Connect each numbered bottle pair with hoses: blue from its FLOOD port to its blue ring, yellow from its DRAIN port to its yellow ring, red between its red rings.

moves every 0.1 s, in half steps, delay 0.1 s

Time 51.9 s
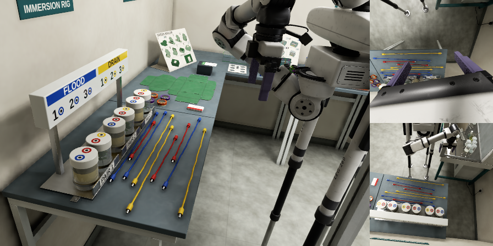C528 R552559416500600500501500400110e541538497

hold
B500501494
B500504480
B501507463
B501510448
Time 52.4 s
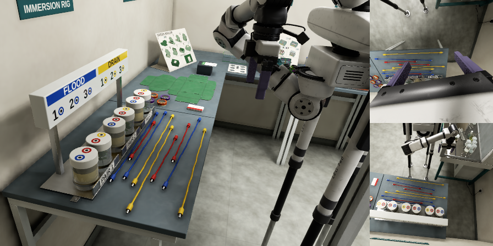C528 R550559419500600500498500400110e542538500

B501511442
B501510444
B501508454
B500505469
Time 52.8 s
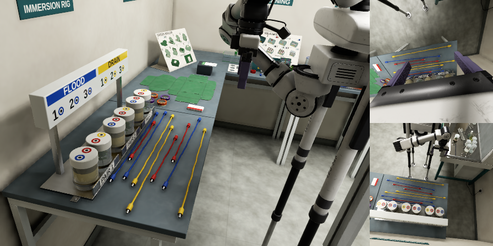C528 R544559435500600500482500402110e548538515

hold
hold
hold
hold
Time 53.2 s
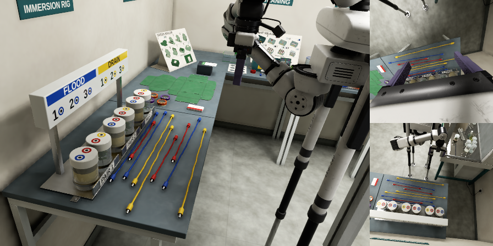C528 R543559439500600500478500402110e551539521

hold
hold
E504500
E523500
E549500
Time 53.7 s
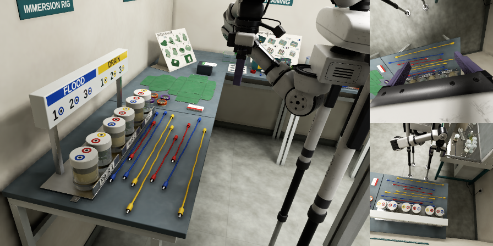C528 R543559439500600500478500402110e551538521

E569500
E569500
E547500
hold
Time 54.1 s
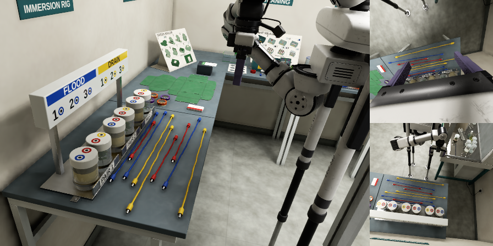C528 R543559439500600500478500402110e551538521

hold
hold
hold
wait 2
R506502485493502493460
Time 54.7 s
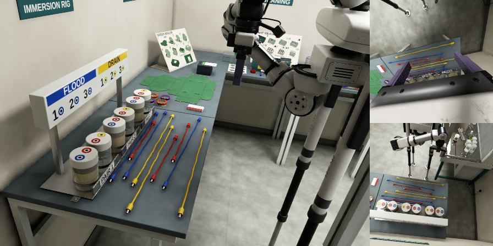C528 R543559439500600500478500402110e551538521

R516504466484506486460
R525504439471512473460
R531500418459518462500
R532488398448528450460
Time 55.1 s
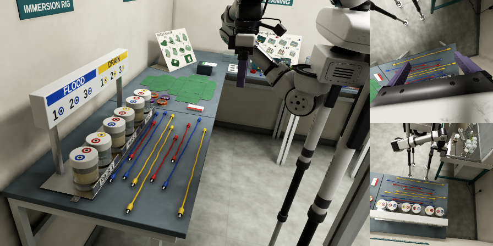C528 R546560432510599489474492404103e549541520

R531474386443534440460e466562500
R517456385442540436460
R498442394444546436463
R473432404448552434500
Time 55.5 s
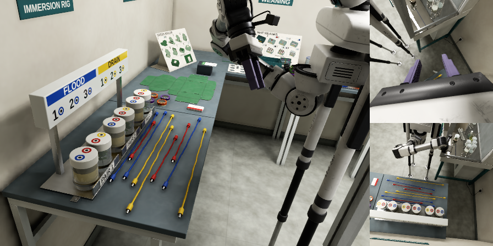C528 R552555410538577449445474420045e542552519

R450428417452554433500
R426430434456556435500e500542518
R403436449458558434500e509528523
R381446465462562432500
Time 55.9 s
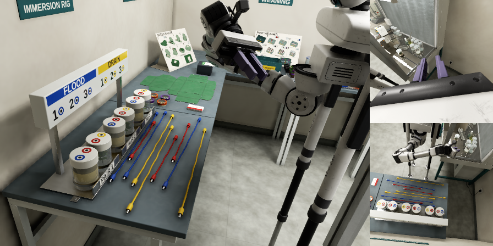C528 R543541392538534414411487456022e539563521

R365458481466562431500
R351478501470564433500
R343496516472566435500
R339518537476568434500
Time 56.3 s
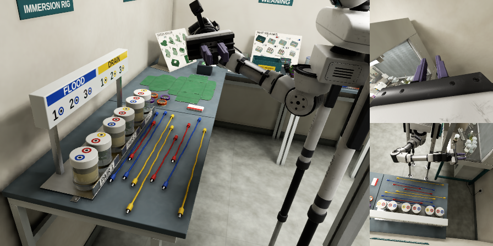C528 R516532387504501400404528497022e543563526

R339540553478568434500
R343566571482570434500
R353584584486568435500
R378592591489564441500e545406475
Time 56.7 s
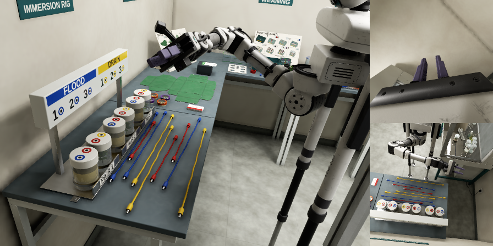C528 R483540397456496410435570529022e553547529

R404592590492558449500e527440477
R420600594496556450500e511472487
R430620611498560446500e501490494
R442640628499566442500e492510503
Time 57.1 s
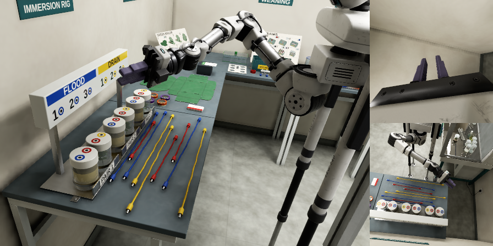C528 R462559416424515436482589542022e558535525

R466654641503570439500e482546520
R493660646507572437500e472590537
R525662650512572434500e469622546
R554654649514570434500e477598531
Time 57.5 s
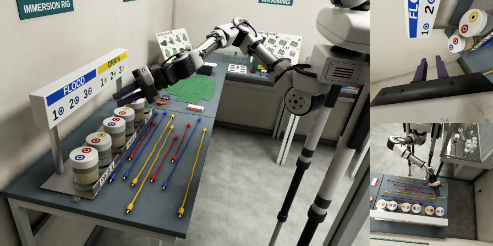C528 R454590444417550477540584537022e555544530

R582642648518568433500e493540513
R605624643525568435500
R627600636531566434500e502488498
R638582627533562436500e500490496
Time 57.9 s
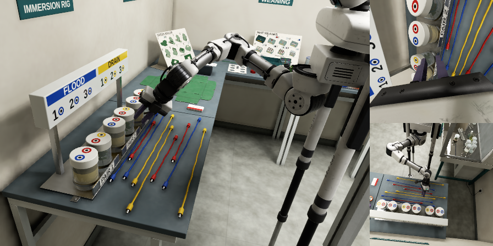C528 R470620474448583521586550513022e553557534

R632568610531554440500e495498495
R613558588528544448500e489510493
R576558564522532461500e482512488
R539560544515520474500e476518483
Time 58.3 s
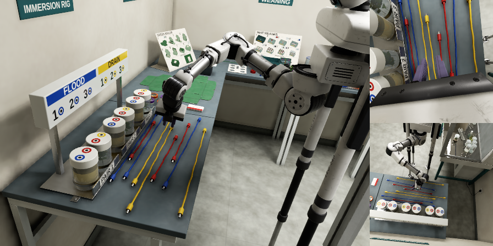C528 R497635497499587550598510484022e553556534

R505560526509510487500e474530485
R487558512504504496500e477536489
R485544506
R488528503
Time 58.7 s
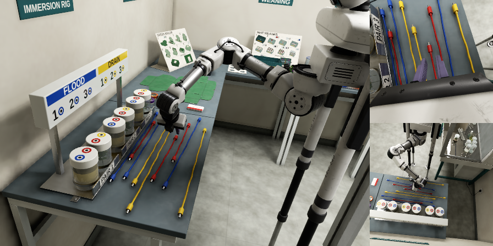C528 R500647503515582555597500475022e548562531

R494512501500500500500
hold
R500500500
hold
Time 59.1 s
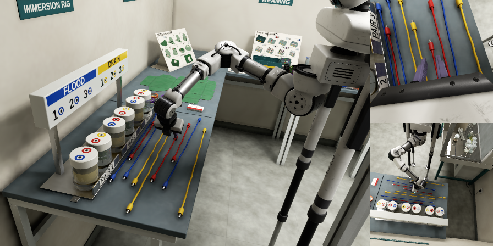C528 R499651504515582555597500474022e546564530

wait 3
R503506510
R508514521
R514524533500498500500
R515528541
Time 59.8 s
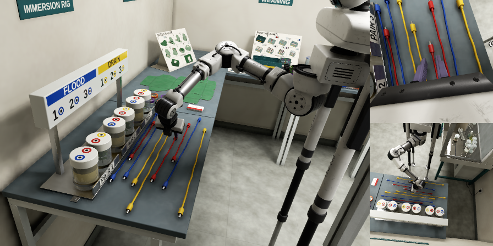C528 R500653506515582555597500475022e548565532

R512530537
R509528529
R506522517
R503514512e505502505
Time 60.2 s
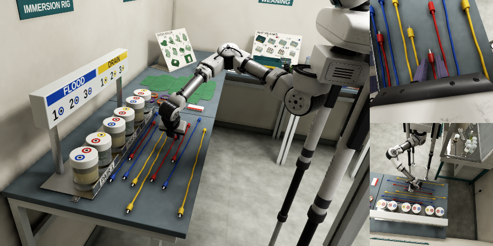C528 R502659513514582555597500475022e551568536

R501508506e502496502
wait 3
R500500500500500500477
hold
hold
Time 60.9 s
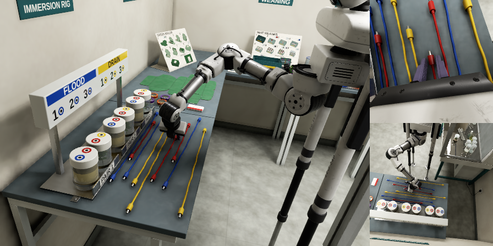C528 R502660515514582555597500475022e551568536

hold
hold
hold
R500494498500500502500
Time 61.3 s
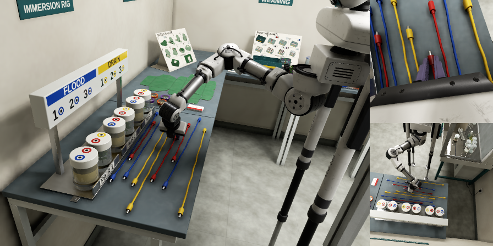C528 R502660515514582555597500475014e551568536

R500484498
R493470495499500510500
R484454488499502522500
R471436477496504537500
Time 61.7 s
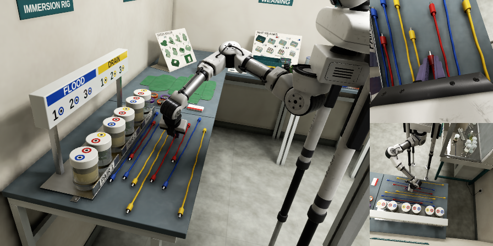C528 R502656514510583555597505475013e553566537

R460422468494506551500e531450510
R449414462489508564500e539472522
R445410456486508572500e542496531
R440408453480508575500
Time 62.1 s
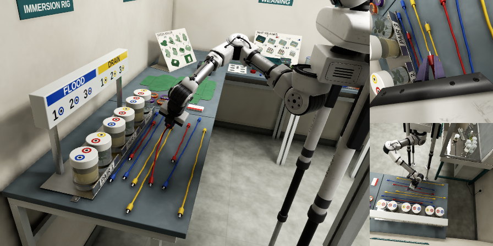C528 R493639507479584551586540469013e559558540

R440404451475508577500
R440404449469506576500
R441408446464502573500
R439418443460498569500e517542522
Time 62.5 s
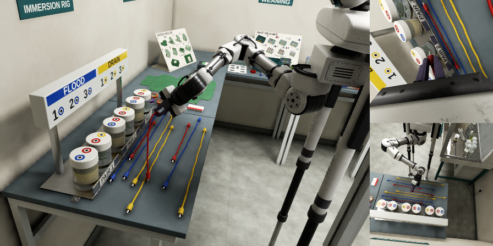C528 R480619496438569538552572454013e566559545

R434432437455496568500e502564516
R429452430453492562500e489590511
R425476422448490554500e471614495
R422494416444492541500
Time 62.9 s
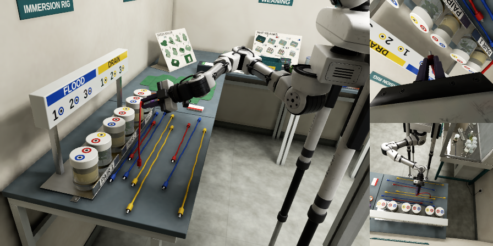C528 R466607482411542517520570431013e567572549

R419508411442492521500e447606462
R419520411439494499500e440576449
R421526412439496477500e433540439
R426530420445498464500
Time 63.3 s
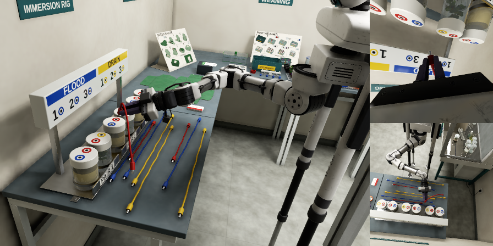C528 R449608464407536497517537409013e556593542

R432534435457500461500
R442536454468500467500
R454532471479500476500
R468526486488500485500
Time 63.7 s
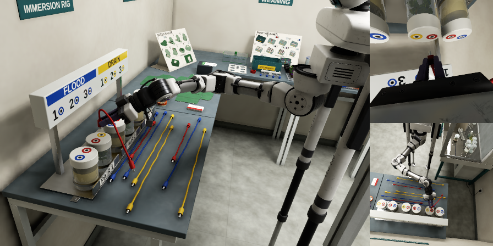C528 R436614452418554484522504402013e544596529

R479520496
R488514499
hold
hold
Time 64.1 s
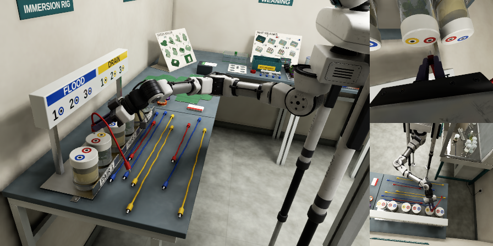C528 R431617451420557482522500402013e541597526

hold
hold
hold
hold
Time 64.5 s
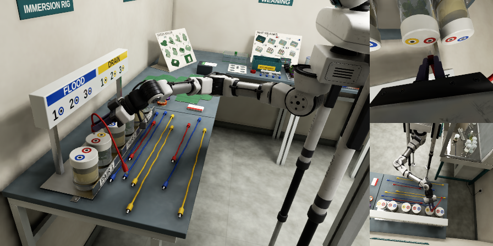C528 R431618451420557483522500402013e541597525

hold
hold
hold
hold
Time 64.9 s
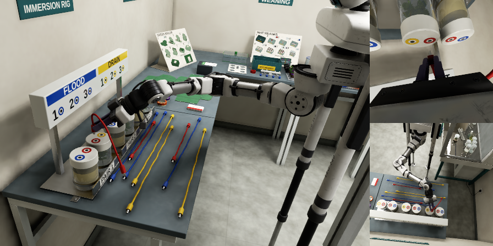C528 R431618451420557483522500402013e541597525

hold
hold
hold
R504508498498500500500
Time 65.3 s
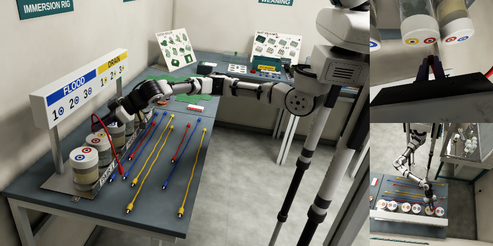C528 R431618451420557483522500402013e541597525

R507514495
R507520495498500500500e504508504
R505522495
R502520498
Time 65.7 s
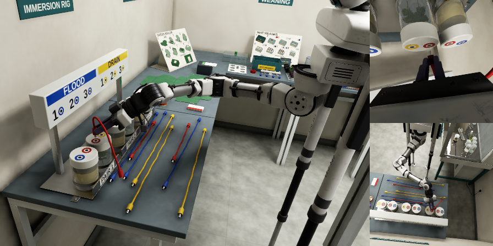C528 R433621450420557482521499402013e542599526

R500518498
R500516500
R500518500
R500524500500502498500
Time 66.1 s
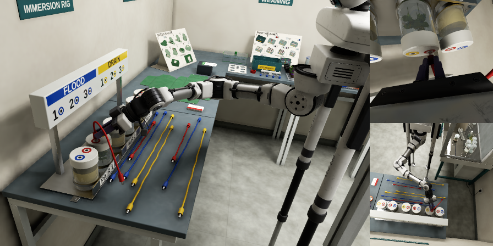C528 R433624450420557482522499402013e542601526

R500534500501502494500
R498544500503500490500
R498554500502500486500e493500491
R498560500502500484500
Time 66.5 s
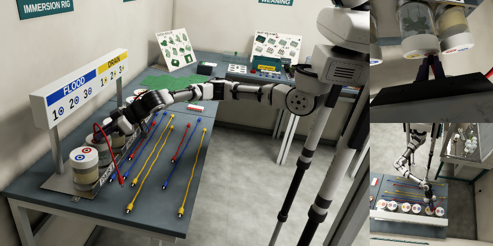C528 R433626450420557482522499402013e542603525

R498556500
R498558500504500483500
R498556500
R498542500503502488500
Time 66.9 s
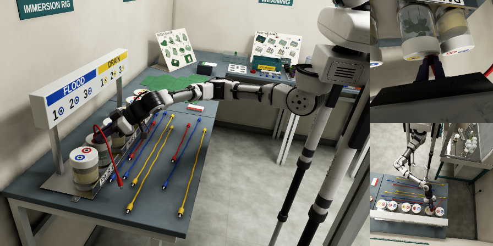C528 R433627450420557482522499402013e542602525

R498526500501502494500
R500510502500502498500
R500498502500500500500
R500496502
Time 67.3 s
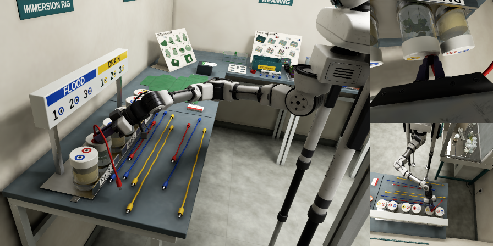C528 R433627450420557482521499402013e542603525

hold
hold
hold
hold
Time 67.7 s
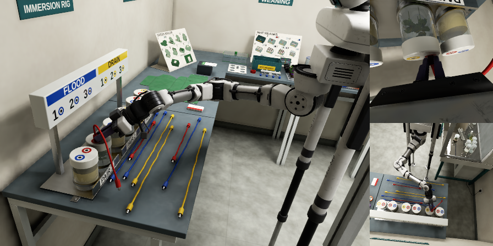C528 R433627450420557482522499402013e542603525

hold
hold
hold
hold
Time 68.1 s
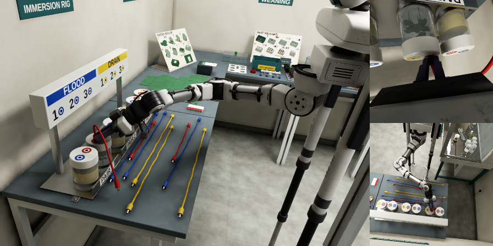C528 R433627450420557482522499402013e542602525

hold
hold
hold
hold
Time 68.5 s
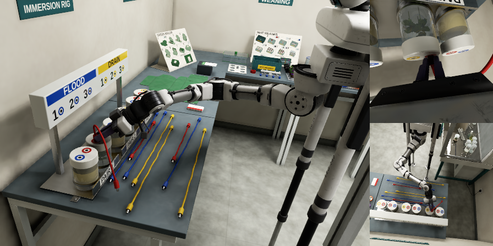C528 R433627450420557482522499402013e542602525

hold
hold
hold
hold
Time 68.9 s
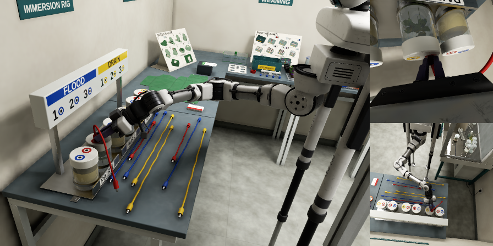C528 R433627450420557482522499402013e542602525

hold
R500496502498502502520
hold
R500498502
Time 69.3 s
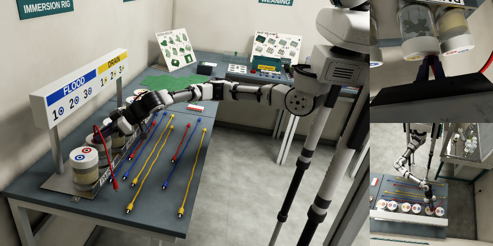C528 R433627450420557482521499402013e542603525

hold
R502500500500500500500
R510496501
R522488501e508490513
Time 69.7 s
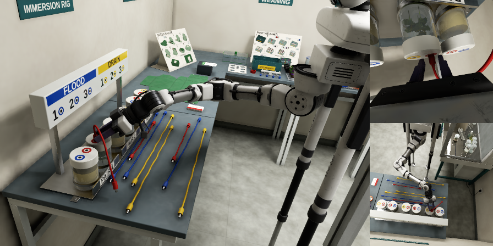C528 R433626450420557482521499402033e543603526

R542478495498502498500e510488517
R560474483495506495500e510492515
R578482457489512489500e500500500
R585496434486516484500e486508480
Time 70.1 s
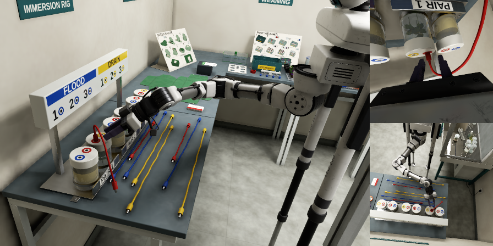C528 R443622448421558483518496402033e545601529

R584518410484520480500e471520455
R577538398481522478500e462528436
R557554403479524478500e461534424
R535562417481526478500e467538425
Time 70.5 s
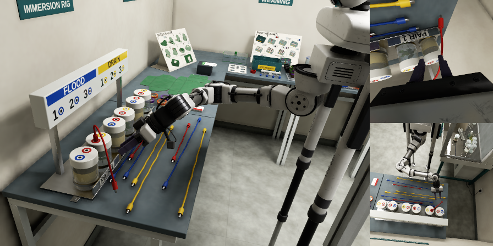C528 R460626430427567486502482402033e540605521

R507562443484524480500e476536434
R488558465486520484500e486530449
R482546484490516487500e494524468
R483530492493510493500e496512480
